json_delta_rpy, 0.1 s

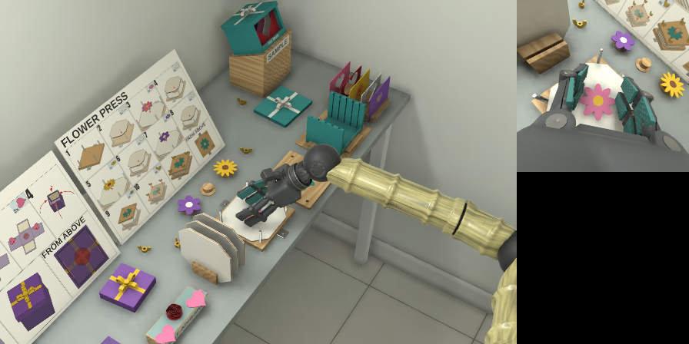R 569 -841 846, 73 12 -67, 15 -99 -1, 58. Base. Camera 348 272 2143, 12 -68 -72, -99 -17 0

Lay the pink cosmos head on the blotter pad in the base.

{"arm": {"position": {"x": 0.6, "y": 0.3, "z": 0.1}, "rotation": {"roll": 0.2, "pitch": 0.0, "yaw": 0.0}, "grip": 0.48}}
